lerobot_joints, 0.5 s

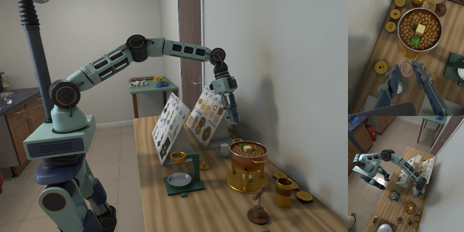R joints -20 61 -48 57 24 64 42, 719 -97 230, 14 -34 -93, -82 -56 8, 33. Torso joints 436. Base. Camera 297 -967 565, 17 93 -31, 98 -20 -6
{"j1.pos": -20.4, "j2.pos": 61.2, "j3.pos": -47.9, "j4.pos": 56.5, "j5.pos": 23.9, "j6.pos": 63.7, "j7.pos": 41.9, "grip.pos": 24, "t1.pos": 435.8, "forward.pos": 0.0, "left.pos": 0.0, "turn_left.pos": 0.0}

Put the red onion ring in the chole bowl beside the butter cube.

{"j1.pos": -12.6, "j2.pos": 67.0, "j3.pos": -51.8, "j4.pos": 52.7, "j5.pos": 24.5, "j6.pos": 60.6, "j7.pos": 51.6, "grip.pos": 21, "t1.pos": 436.1, "forward.pos": 0.0, "left.pos": 0.2, "turn_left.pos": 0.0}
